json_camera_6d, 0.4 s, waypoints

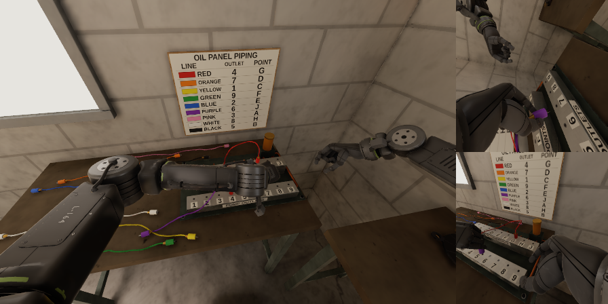R 307 45 540, -57 74 36, -28 -58 76, 17, tips 13 19 104, 13 60 105, 5 36 62, -8 34 56, -18 33 50. L 118 96 563, -14 30 94, -91 32 -24, 5, tips 16 -27 104, 13 -52 105, 6 -37 57, -9 -34 51, -18 -33 46. Base. Head 0 42. Camera 571, 0 -74 -67
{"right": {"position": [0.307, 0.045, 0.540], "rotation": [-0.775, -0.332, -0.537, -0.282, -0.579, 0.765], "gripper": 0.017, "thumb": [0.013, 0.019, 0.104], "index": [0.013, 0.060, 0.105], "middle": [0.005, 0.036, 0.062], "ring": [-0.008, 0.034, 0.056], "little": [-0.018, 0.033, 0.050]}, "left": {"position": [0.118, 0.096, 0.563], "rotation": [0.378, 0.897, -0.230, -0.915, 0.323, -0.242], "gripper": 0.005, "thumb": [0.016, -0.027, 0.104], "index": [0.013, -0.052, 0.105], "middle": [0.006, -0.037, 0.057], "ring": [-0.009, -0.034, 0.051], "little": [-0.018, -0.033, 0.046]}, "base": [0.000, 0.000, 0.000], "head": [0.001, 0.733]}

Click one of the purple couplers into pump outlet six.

{"right": {"position": [0.307, 0.045, 0.540], "rotation": [-0.775, -0.332, -0.538, -0.282, -0.580, 0.765], "gripper": 0.017, "thumb": [0.013, 0.019, 0.104], "index": [0.013, 0.059, 0.105], "middle": [0.005, 0.036, 0.063], "ring": [-0.008, 0.034, 0.055], "little": [-0.018, 0.033, 0.050]}, "left": {"position": [0.103, 0.108, 0.588], "rotation": [0.203, 0.979, 0.000, -0.966, 0.200, -0.164], "gripper": 0.000, "thumb": [0.016, -0.031, 0.103], "index": [0.014, -0.048, 0.104], "middle": [0.006, -0.037, 0.057], "ring": [-0.009, -0.034, 0.051], "little": [-0.017, -0.034, 0.046]}, "base": [0.000, 0.000, 0.000], "head": [0.001, 0.733]}
